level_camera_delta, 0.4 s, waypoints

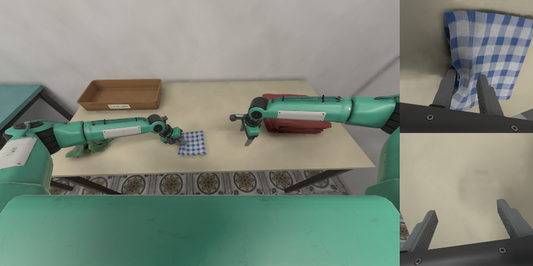R 238 592 390, 0 100 0, -9 0 100, 85. L -102 660 389, 48 88 2, 88 -48 4, 30. Base. Head 0 55. Camera 1485, 0 82 57, 100 0 0

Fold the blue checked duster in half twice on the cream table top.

R500500500500500500500 L500497499502500466500 B500500500
